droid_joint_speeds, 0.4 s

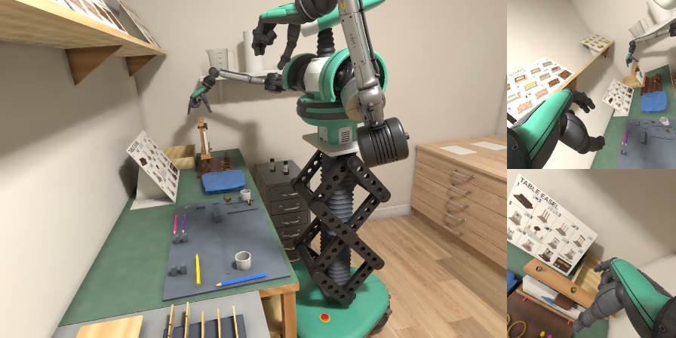R joints 34 80 -13 72 86 -69 -14, 487 -604 1088, 1 3 -100, 100 -3 1, 72, tips 15 -12 123, 15 106 123, 6 44 75, -10 40 66, -21 39 59. L joints 30 59 41 120 117 -98 -8, 300 303 1326, 30 -40 -87, -51 71 -50, 57, tips 15 -11 124, 23 -83 126, 6 -82 126, -10 -40 66, -21 -39 59. Torso joints 317. Base. Camera 488 1039 1315, -16 -93 -34, -98 19 -8

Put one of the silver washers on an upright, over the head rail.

[0.00, 0.05, -0.01, 0.31, -0.11, -0.02, 0.40, 0.48, 0.000, 0.035, 0.002, -0.001, -0.043, -0.004, 0.000, 0.000, 0.000, 0.000, 0.000, 0.000, 0.000, 0.000, 0.000, 0.00, 0.00, 0.00, 0.00, 0.00, 0.00, 0.00, 0.41, 0.000, 0.000, 0.000, 0.000, 0.000, 0.000, 0.000, 0.000, 0.000, 0.000, 0.000, 0.000, 0.000, 0.000, 0.000, 0.000, 0.000, 0.000, 0.000]
